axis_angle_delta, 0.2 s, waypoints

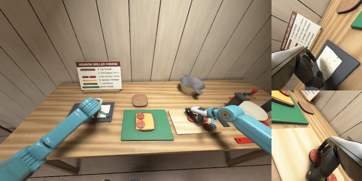R 518 -311 12, 1 0 -100, 85 53 1, 28, tips 16 17 107, 16 77 108, 6 44 73. L 464 310 61, 1 34 -94, -98 -18 -7, 24, tips 16 -20 107, 16 -74 108, 6 -44 74. Base. Camera 138 11 552, 75 10 -66, 14 -99 0

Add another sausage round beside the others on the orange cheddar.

right position: 0.0 0.0 2.0; rotation: 0.24 -0.97 -0.05 0.1; gripper: 2.7; thumb: 0.0 0.0 0.0; index: 0.0 -0.1 0.0; middle: 0.0 0.0 0.0
left position: 0.0 0.0 0.0; gripper: 2.4; thumb: 0.0 0.0 0.0; index: 0.0 0.0 0.0; middle: 0.0 0.0 0.0
base: 0.0 0.0 0.0
